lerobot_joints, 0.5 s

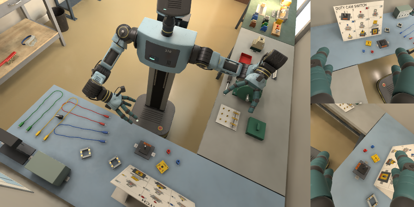R joints 49 18 -20 93 88 -101 19, 486 -36 316, -11 80 -60, 86 38 35, 112, tips 19 -66 131, 19 66 131, -19 66 131, -19 -66 131. L joints -30 72 88 115 -69 98 -95, 358 421 480, 68 -35 -64, -43 -90 2, 112, tips 19 66 131, 19 -66 131, -19 -66 131, -19 66 131. Torso joints 707. Base. Camera 900 130 1119, -52 -7 -85, -29 95 10
{"right_j1.pos": 48.8, "right_j2.pos": 17.9, "right_j3.pos": -20.1, "right_j4.pos": 93.2, "right_j5.pos": 87.8, "right_j6.pos": -101.3, "right_j7.pos": 18.7, "right_grip.pos": 100, "right_thumb_x.pos": 18.6, "right_thumb_y.pos": -65.9, "right_thumb_z.pos": 131.2, "right_index_x.pos": 18.6, "right_index_y.pos": 65.7, "right_index_z.pos": 131.2, "right_middle_x.pos": -18.6, "right_middle_y.pos": 65.7, "right_middle_z.pos": 131.2, "right_ring_x.pos": -18.6, "right_ring_y.pos": -65.7, "right_ring_z.pos": 131.2, "left_j1.pos": -29.7, "left_j2.pos": 72.1, "left_j3.pos": 87.7, "left_j4.pos": 115.4, "left_j5.pos": -69.0, "left_j6.pos": 98.0, "left_j7.pos": -95.3, "left_grip.pos": 100, "left_thumb_x.pos": 18.6, "left_thumb_y.pos": 66.1, "left_thumb_z.pos": 131.0, "left_index_x.pos": 18.6, "left_index_y.pos": -66.1, "left_index_z.pos": 131.0, "left_middle_x.pos": -18.6, "left_middle_y.pos": -66.1, "left_middle_z.pos": 131.0, "left_ring_x.pos": -18.6, "left_ring_y.pos": 66.2, "left_ring_z.pos": 131.0, "t1.pos": 706.6, "forward.pos": 0.0, "left.pos": 0.0, "turn_left.pos": 0.0}

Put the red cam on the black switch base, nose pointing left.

{"right_j1.pos": 48.4, "right_j2.pos": 18.5, "right_j3.pos": -19.5, "right_j4.pos": 93.7, "right_j5.pos": 88.3, "right_j6.pos": -101.5, "right_j7.pos": 18.5, "right_grip.pos": 100, "right_thumb_x.pos": 18.6, "right_thumb_y.pos": -65.8, "right_thumb_z.pos": 131.2, "right_index_x.pos": 18.6, "right_index_y.pos": 65.7, "right_index_z.pos": 131.2, "right_middle_x.pos": -18.6, "right_middle_y.pos": 65.7, "right_middle_z.pos": 131.2, "right_ring_x.pos": -18.6, "right_ring_y.pos": -65.7, "right_ring_z.pos": 131.2, "left_j1.pos": -29.6, "left_j2.pos": 72.4, "left_j3.pos": 88.0, "left_j4.pos": 116.3, "left_j5.pos": -68.9, "left_j6.pos": 98.0, "left_j7.pos": -94.2, "left_grip.pos": 100, "left_thumb_x.pos": 18.6, "left_thumb_y.pos": 66.1, "left_thumb_z.pos": 131.0, "left_index_x.pos": 18.6, "left_index_y.pos": -66.1, "left_index_z.pos": 131.0, "left_middle_x.pos": -18.6, "left_middle_y.pos": -66.1, "left_middle_z.pos": 131.0, "left_ring_x.pos": -18.6, "left_ring_y.pos": 66.2, "left_ring_z.pos": 131.0, "t1.pos": 706.6, "forward.pos": 29.8, "left.pos": 77.4, "turn_left.pos": 7.1}
